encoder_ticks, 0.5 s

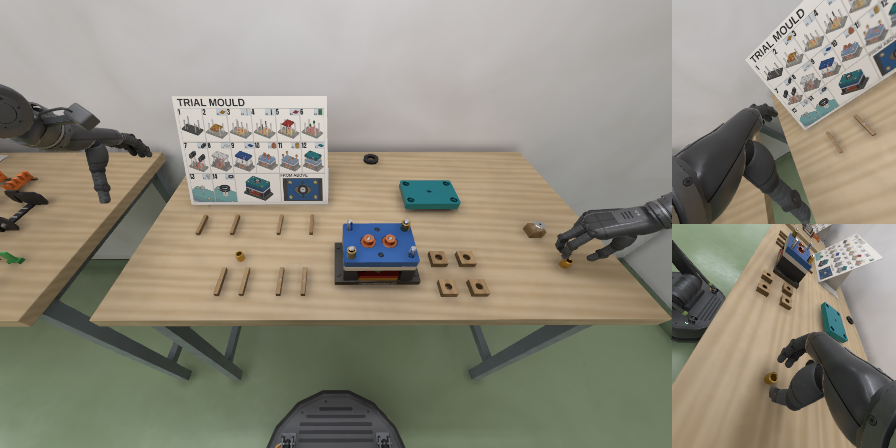R joints 64 67 -54 42 112 -97 -101, 426 -571 52, 0 0 -100, 26 97 1, 40, tips 15 19 125, 24 74 126, 6 74 125, -10 40 66, -22 40 59. L joints 98 74 -83 93 80 -68 21, 520 439 205, 1 0 -100, -100 -1 -1, 96, tips 15 31 112, 21 -123 112, 4 -124 113, -13 -124 110, -29 -120 89. Torso joints 299. Base. Head 0 46. Camera 90 -1 528, 67 0 -74, 0 -100 0
2775,2806,1435,2526,3321,950,895,40,15,19,125,24,74,126,6,74,125,-10,40,66,-22,40,59,3162,2892,1107,3108,2953,1280,2286,96,15,31,112,21,-123,112,4,-124,113,-13,-124,110,-29,-120,89,299,0,0,2048,2047,2568

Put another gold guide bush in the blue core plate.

2772,2804,1435,2528,3319,955,896,40,15,19,125,24,74,126,6,74,125,-10,40,65,-21,39,58,3162,2892,1107,3108,2953,1280,2286,96,15,31,112,21,-123,113,4,-124,113,-13,-124,110,-30,-120,88,299,0,0,2048,2048,2568
